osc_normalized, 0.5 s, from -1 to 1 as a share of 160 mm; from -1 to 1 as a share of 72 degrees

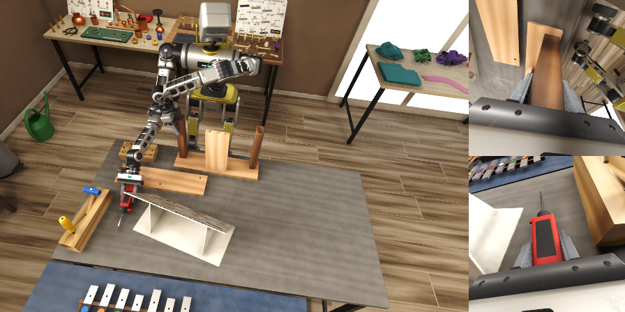R 725 -269 789, 84 4 -54, 5 -100 0, 42. L 406 -90 985, 0 34 -94, -100 0 0, 52. Base. Camera 1281 223 1921, -63 -2 -78, -13 99 8

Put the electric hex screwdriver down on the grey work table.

[0.000, -0.001, -0.010, 0.001, -0.002, 0.000, 0.42, 0.000, 0.000, 0.000, 0.000, 0.000, 0.000, 0.25, 0.000, 0.000, 0.000]
